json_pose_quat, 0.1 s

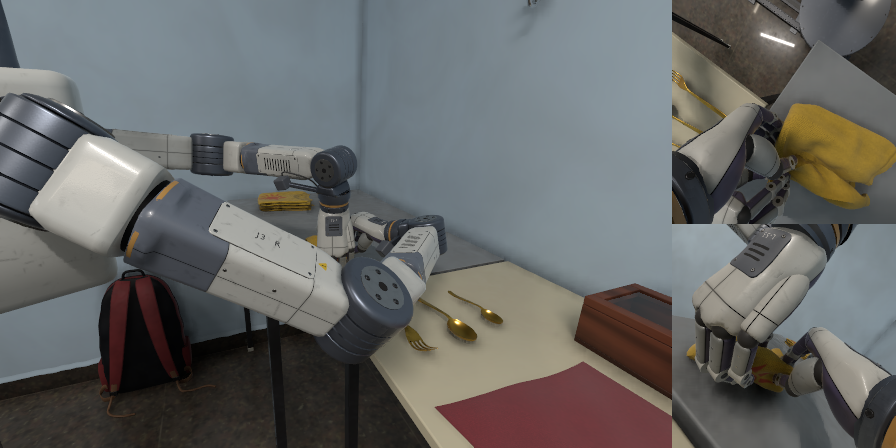R 589 -98 838, -3 67 -74, -3 74 67, 3, tips 15 32 125, 20 51 126, 7 50 127, -12 47 122, -28 49 110. L 525 -104 836, 46 53 -71, 47 53 70, 32, tips 15 -23 124, 21 -71 125, 4 -69 125, -13 -68 122, -28 -70 109. Camera 36 -628 1142, 67 68 -31, 71 -70 0
{"right": {"position": [0.589, -0.098, 0.838], "rotation": [0.006, 0.020, -0.933, -0.359], "gripper": 0.003, "thumb": [0.015, 0.032, 0.125], "index": [0.020, 0.051, 0.126], "middle": [0.007, 0.050, 0.127], "ring": [-0.012, 0.047, 0.122], "little": [-0.028, 0.049, 0.110]}, "left": {"position": [0.525, -0.104, 0.836], "rotation": [0.133, 0.325, 0.866, 0.356], "gripper": 0.032, "thumb": [0.015, -0.023, 0.124], "index": [0.021, -0.071, 0.125], "middle": [0.004, -0.069, 0.125], "ring": [-0.013, -0.068, 0.122], "little": [-0.028, -0.070, 0.109]}}

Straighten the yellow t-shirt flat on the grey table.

{"right": {"rotation": [0.006, 0.019, -0.933, -0.359], "gripper": 0.000, "thumb": [0.019, 0.065, 0.111], "index": [0.019, 0.033, 0.118], "middle": [0.005, 0.039, 0.120]}, "left": {"gripper": 0.031, "thumb": [0.015, -0.024, 0.124], "index": [0.020, -0.071, 0.126], "middle": [0.004, -0.070, 0.125], "ring": [-0.013, -0.070, 0.121], "little": [-0.027, -0.073, 0.109]}}
